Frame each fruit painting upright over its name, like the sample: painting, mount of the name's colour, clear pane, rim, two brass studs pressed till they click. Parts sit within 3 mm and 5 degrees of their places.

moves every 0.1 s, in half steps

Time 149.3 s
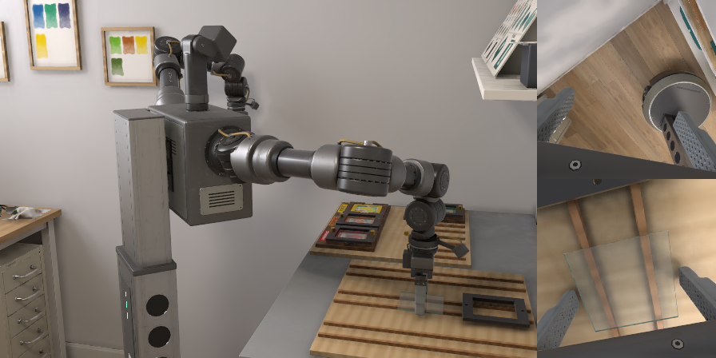C514 R584661591500600500473500404110e544573551 L466612829500600500543500410110e407527815

hold
hold
hold
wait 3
R501472503500508500500
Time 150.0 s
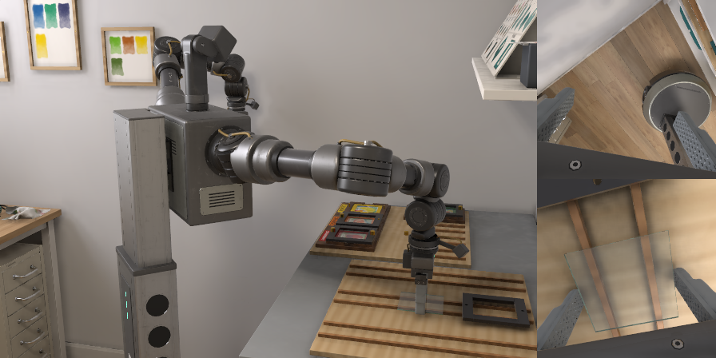C514 R584661591500600500473500404099e544573551 L466612829500600500543500410110e407527815

R507448513500518500500
R526440541500534500500
R549448571500548500500
R562470592499558502500e570456587
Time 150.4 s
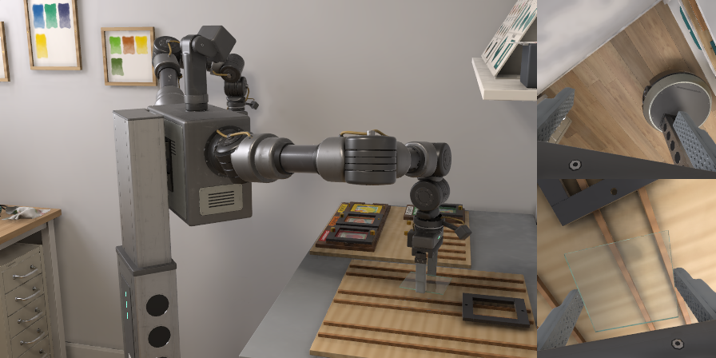C514 R590650599500600500451500413099e549567557 L466611829500600500543500410110e407527815

R568492602500564500500e572466599
R570500603500566500500
R568500599501562498500
R555500581501552498500
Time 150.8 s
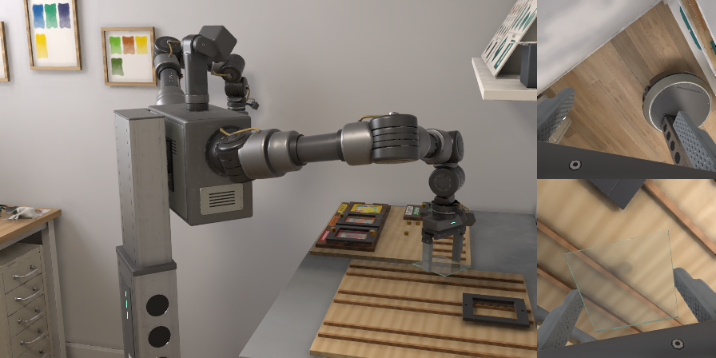C514 R603649618499600500420499440099e564562579 L466612829500600500543500410110e407527815

R539500559501538498500
R522498532501520498500
hold
R501500498500502500500
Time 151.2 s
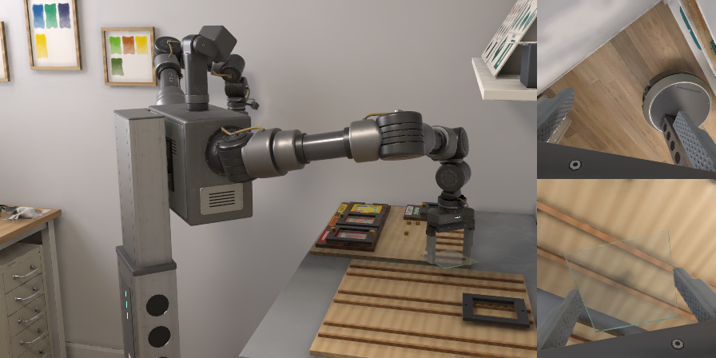C514 R610649629500600500408500461099e568563588 L466612829500600500543500410110e407527815

hold
hold
hold
B500500505
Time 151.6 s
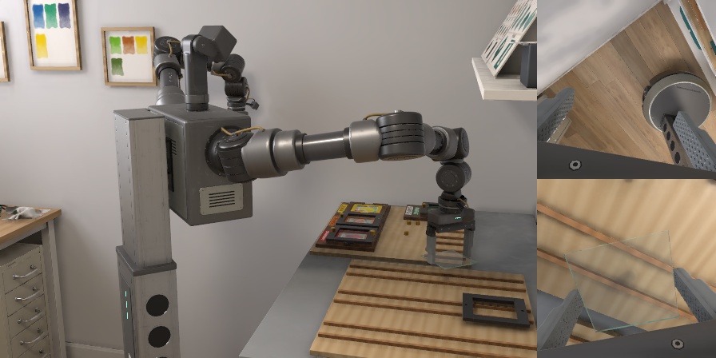C514 R610649629500600500408500461099e568563588 L466612829500600500543500410110e407527815

B500500515
R498498499 B500500527
R498498504 L496500503 B500500537
B500500546
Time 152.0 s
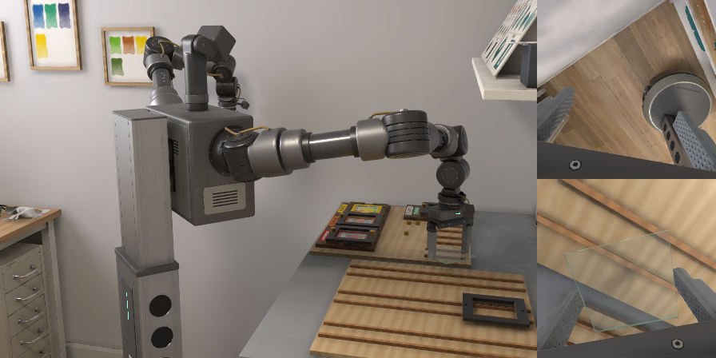C514 R613649640500600500411500455099e574563597 L455611831500600500549500413110e398527813

R500498504 B500500555
L498500499 B500500562
R499500502500498500500 L498500499 B500500568
B500500574
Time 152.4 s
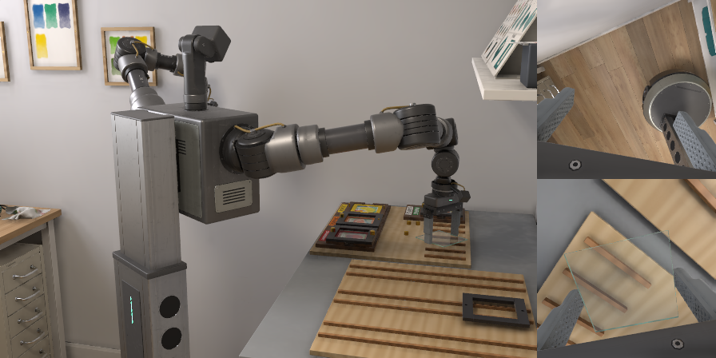C514 R616649668500600500419500442099e585563624 L431611832500600500562500422110e372527803

L497500501 B500500577
B500500579
L498500499 B500500580
B500500580
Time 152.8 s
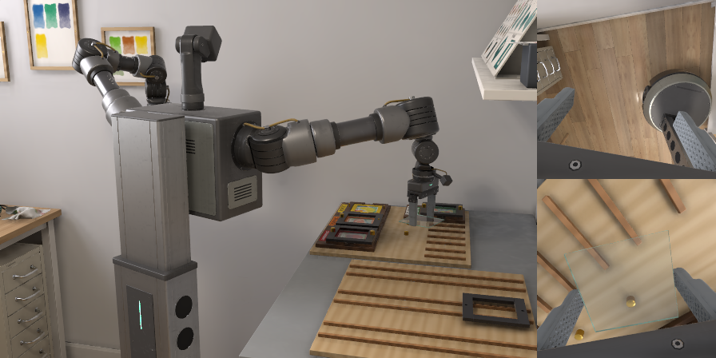C514 R610649715500600500437500422099e592563660 L389612825500600500581500441110e343527785

B500500577
B500500574
B500500569
B500500562
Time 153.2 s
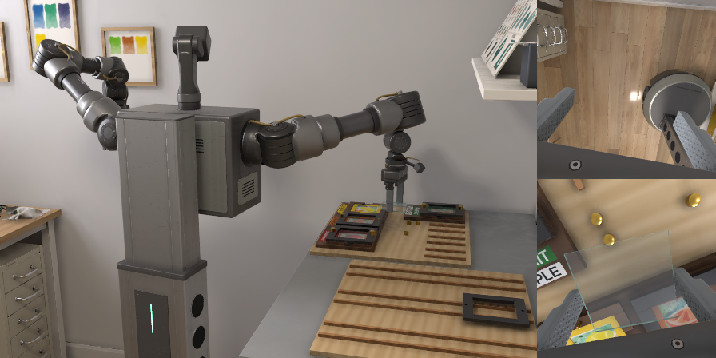C514 R596649753500600500456500410099e591563695 L356612810500600500592500460110e321527761

B500500555
B500500547
R501500498 L503498499 B500500537
R504500497 B500500527
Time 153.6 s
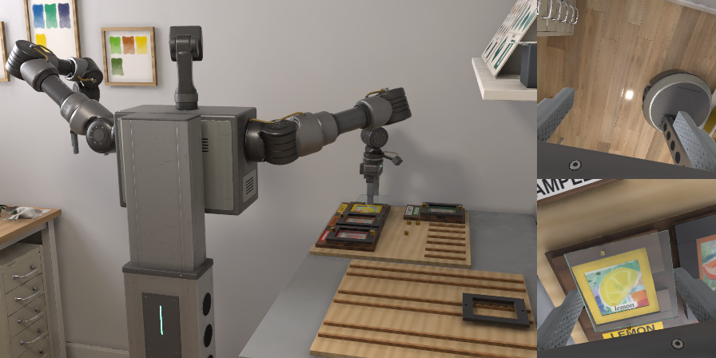C514 R583649775500600500470500405099e586563717 L337612797500600500596500474110e309527743

R504500497 B500500516
R504500497 L504500502
hold
hold
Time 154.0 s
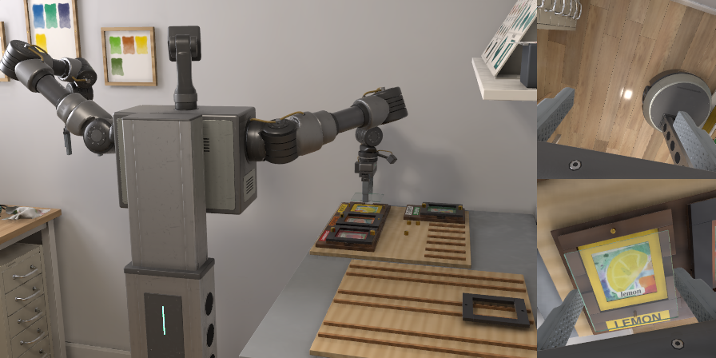C514 R581649779500600500472500404099e585563721 L334612794500600500597500476110e308527740

R500500500500502500500
R498498499
hold
hold
